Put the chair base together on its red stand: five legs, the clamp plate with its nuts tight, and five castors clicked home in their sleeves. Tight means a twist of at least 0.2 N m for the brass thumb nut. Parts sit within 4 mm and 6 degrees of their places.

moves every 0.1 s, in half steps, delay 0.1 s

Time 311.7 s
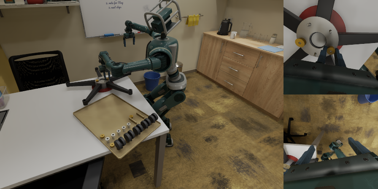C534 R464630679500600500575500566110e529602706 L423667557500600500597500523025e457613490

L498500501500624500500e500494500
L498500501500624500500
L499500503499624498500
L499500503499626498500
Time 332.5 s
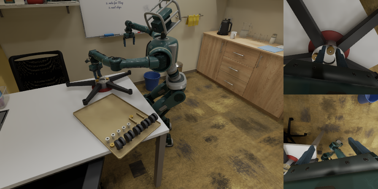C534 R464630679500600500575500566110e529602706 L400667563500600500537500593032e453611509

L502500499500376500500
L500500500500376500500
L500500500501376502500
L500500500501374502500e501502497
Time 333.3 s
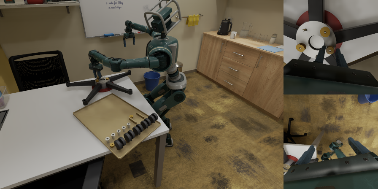C534 R464630679500600500575500566110e529602707 L400667563500600500401500515032e453612509

L500498500500392500487
L500500500500474500500
L500500500500566500500e501492497
L500500500500614500500
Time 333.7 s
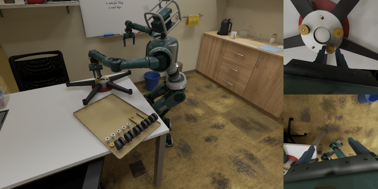C534 R464630679500600500575500566110e529602706 L401667563500600500400500494032e453612509

L500500500500622500500
L500500500500624500500
L498500501500626500500e502492499
L496500500501624502500
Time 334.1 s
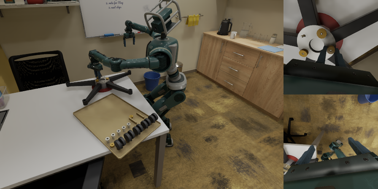C534 R464630679500600500575500566110e529602706 L401667563501600500433501574025e453612508

L496500500501624502500
L494500501501624502494
L494500501501624502500
L494500501501624502500e497492504
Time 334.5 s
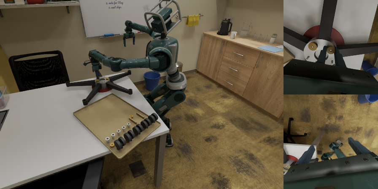C534 R464630679500600500575500566110e529602706 L401667563501600500526500597025e453612508

L493500504501626502500
L493500504501626502500
L495500503501626502500
L495500503501624502500e500494500
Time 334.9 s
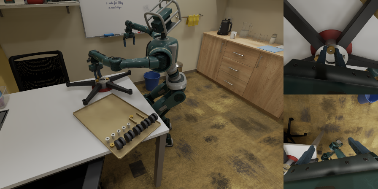C534 R464630679500600500575500566110e529602706 L401667563501600499587499550025e453611509

L496500505501624502500
L496500505503624501500
L496500505503626501500
L497500504503626501500e501498497
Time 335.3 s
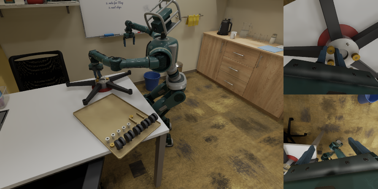C534 R464630679500600500575500566110e529602706 L401667563501600500593499463025e453611508

L497500504501626502500
L497500504501624502500
L497500504501624502500e498494501
L497500504501626502500
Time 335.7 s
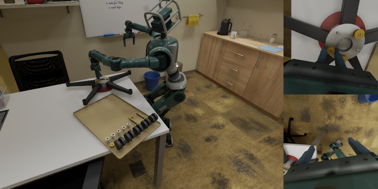C534 R464630679500600500575500566110e529602706 L401667563500600499530499404025e453610508

L497500504501610502510
L497500504503526501508
L496500502503434501500
L500500500500386500500e500496500
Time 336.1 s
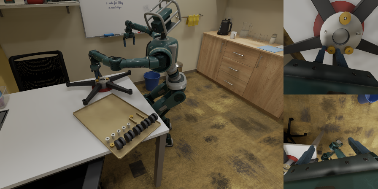C534 R464630679500600500575500566110e529602706 L400667563500600500508500400033e453611508

L500500500500376500500
L501500502500374500500
L500500500500374500500
L500500500500376500500e499498503
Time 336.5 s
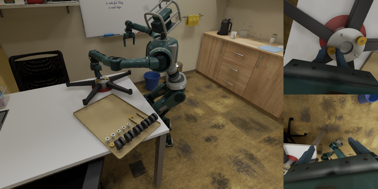C534 R464630679500600500575500566110e529602706 L400667563500600500583500444033e453611508

L500500500500376500500
L500500500500376500500
L500502500502374499500
L500500500500374500500e503496496
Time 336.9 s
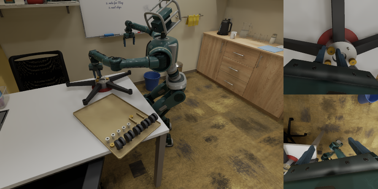C534 R464630679500600500575500566110e529602706 L400667563500600500592500540033e453611509

L501500497500376500500
L500498500500376500500
L500500500502376499500
L500500500500376500500e500498500
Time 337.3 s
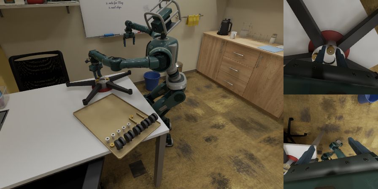C534 R464630679500600500575500566110e529602706 L400667563500600500526500597033e453612509

L500500500500376500500
L500500500500374500500
L500502500500374500500
L500500500500376500500
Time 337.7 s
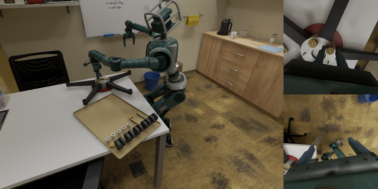C534 R464630679500600500575500566110e529602706 L400667563500600500450500586033e453612509

L500498500500376500500e500496500
L500500500500376500500
L500500500501376502500
L500502500501376502500
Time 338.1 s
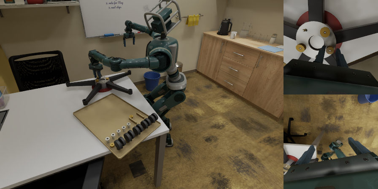C534 R464630679500600500575500566110e529602706 L400667563500600500401500516033e453612509

L499500498500382500500e500500500
L500500500500424500500
L501500502500470500500
hold
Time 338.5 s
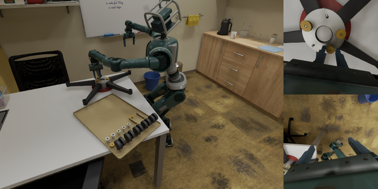C534 R464630679500600500575500566110e529602706 L400667563500600500408500460033e453612509

L500500500
L500500500500510500474
L500500500500550500500
L500500500500596500500
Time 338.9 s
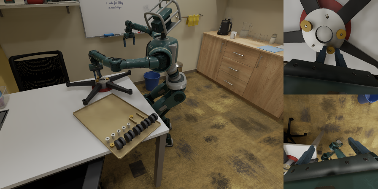C534 R464630679500600500575500566110e529602706 L401667563500600500404500473025e453612509

L497500499500620500500e500492500
L497500499500624500500
L496500497500624500500
L495500498500626500500
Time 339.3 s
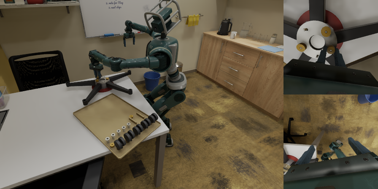C534 R464630679500600500575500566110e529602706 L401667563500600500417500556025e453612508

L495500498500626500500
L493500499501626502500e500494500
L493500499501626502500
L492500502501626502500
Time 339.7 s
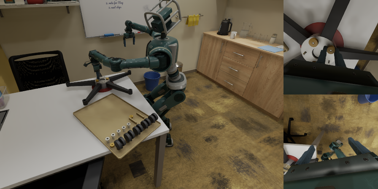C534 R464630679500600500575500566110e529601707 L401667563501600500504500600024e453612508

L494500501501626502500
L495500503501626502500e500492500
L495500503502626504500
L495500503501626502500
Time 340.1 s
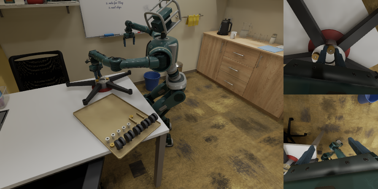C534 R464630679500600500575500566110e529602706 L401667563501600500580500559024e453611508

L495500503501626502500
L496500505501626502500e500492500
L496500505503626501500
L496500505503626501500
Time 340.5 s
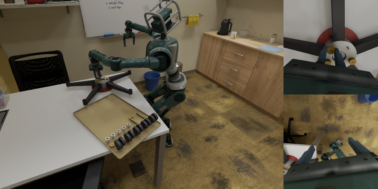C534 R464630679500600500575500566110e529602706 L401667562501600499599499485024e453610508

L496498505501626502500
L497498504501626502500e498496501
L497498504501626502500
L497498504500626500500
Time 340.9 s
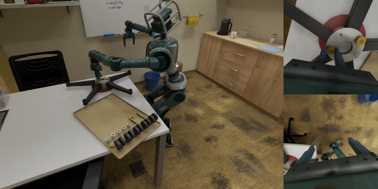C534 R464630679500600500575500566110e529602706 L401667563500600499550499414024e453611508

L497498504500626500500e501494502
L497498504502618499500
L499498503500578500500
L499498503501532502500
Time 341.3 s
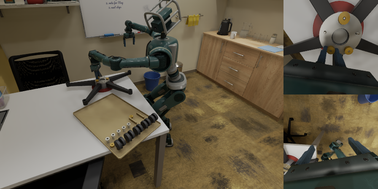C534 R464630679500600500575500566110e529602706 L401667563501600500477500403024e453610509

hold
hold
L499498503500502500512
hold
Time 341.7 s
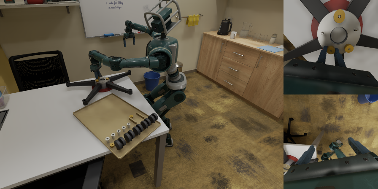C534 R464630679500600500575500566110e529602706 L400667563500600500475500403030e453610509

L500500500
hold
L499498498
L500488500
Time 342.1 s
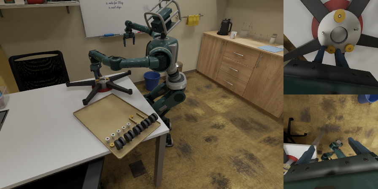C534 R464630679500600500575500566110e529602706 L400667563500600500474500403036e453610509

L501472497
L507456483502490499500
L514450461502478499500
L525462426500456500500
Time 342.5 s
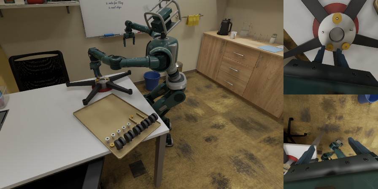C534 R464630679500600500575500566110e529602706 L402659559500600500481500402036e453607504

L534480397500438500500e529486390
L542492377500426500500e540496378
L545498369501422497497e554502378
L545500366501420497500e559504388
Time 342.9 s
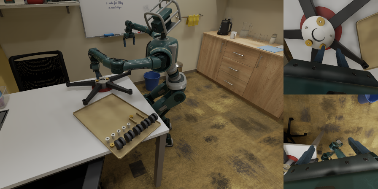C534 R464630679500600500575500566110e529601706 L409656536499600500530501405036e461605480

L545502366501420497500e571502393
L546500368499420498500
L545500366499420498500
L545500366499420498500
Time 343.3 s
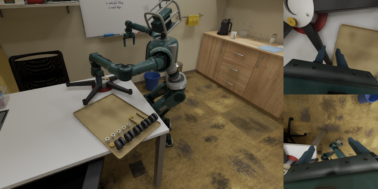C534 R464630679500600500575500566110e529602706 L418656508499600500577501437033e477606459

L545500366501420497500
L546500368501422497500
L546500368499422498497
L546498368499422498497
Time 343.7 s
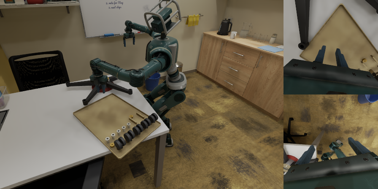C534 R464630679500600500575500566110e529602706 L428655480500600500599500489031e495608446

L544498367500420500500
L544500367500420500500
L544500367499422498500
L545498369499422498500
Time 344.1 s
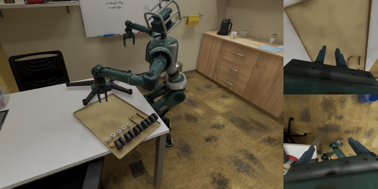C534 R464630679500600500575500566110e529602706 L437655452500600500589500545030e511608440

L545498369500422500500
L546500368500422500500
L544500367500422500500
L544498367499422498500
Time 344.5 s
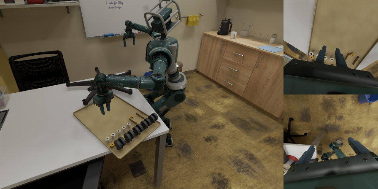C534 R464630679500600500575500566110e529602706 L446655424500600501551500586030e520608439

L543500370499422498500
L541508380500428500500
L535518394500438500500
L523542427497456499500
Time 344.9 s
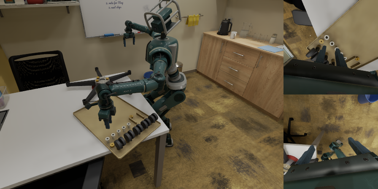C534 R464630679500600500575500566110e529602706 L454656399500600501501499600030e517608439

L510566459497476499500
L502580483497492499500
L499580494498498501500
L497564499
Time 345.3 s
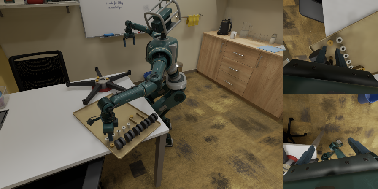C534 R464630679500600500575500566110e529602706 L456672393500600500489500599030e515610440

L498542501
L498520501
hold
hold
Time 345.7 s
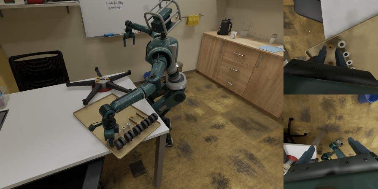C534 R464630679500600500575500566110e529602706 L456677393500600500490500599030e514611440

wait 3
L500512500
L502522499
L502526499
L500524500
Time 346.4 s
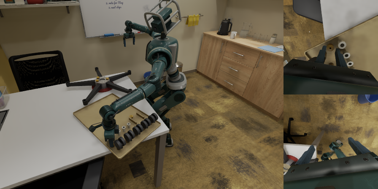C534 R464630679500600500575500566110e529602706 L456680393500600500490500599030e513612440

hold
L500506500
hold
L500500500500500500490
hold
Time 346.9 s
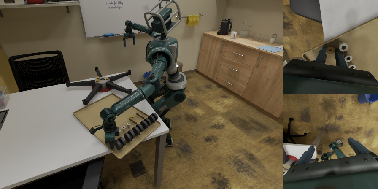C534 R464630679500600500575500566110e529602706 L456683393500600500490500599030e513612440

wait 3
L500500500500500500495
hold
hold
L500488500
L500470500
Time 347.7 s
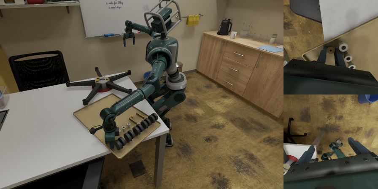C534 R464630679500600500575500566110e529602706 L456683393500600500490500599025e513612440

L502446499
L502426499
L501414502
L499412507
